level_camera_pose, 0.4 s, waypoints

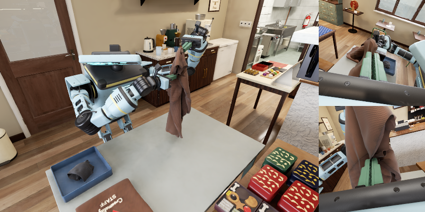R 77 345 878, 73 4 68, 68 1 -73, 2. L 128 216 937, -54 26 -80, -83 0 56, 4. Base. Camera 1649, 0 51 86, 100 0 0
R519586470573504568568501427002 L532554484446526420417500556004 B500500500

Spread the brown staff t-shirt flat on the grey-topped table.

R518573471573504568568501427000 L530541486447526420417500555004
